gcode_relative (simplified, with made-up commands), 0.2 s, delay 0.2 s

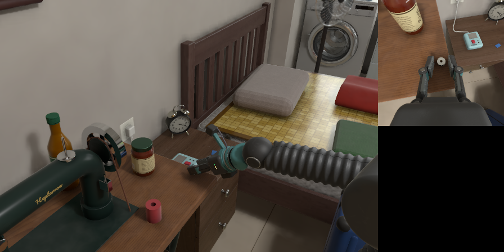R 485 119 30, 80 16 -59, 19 -98 0, 33. Camera -107 652 646, 66 -55 -51, -64 -77 1

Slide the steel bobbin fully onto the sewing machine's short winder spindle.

G91 G1 X2.8 Y0.7 Z-3.4
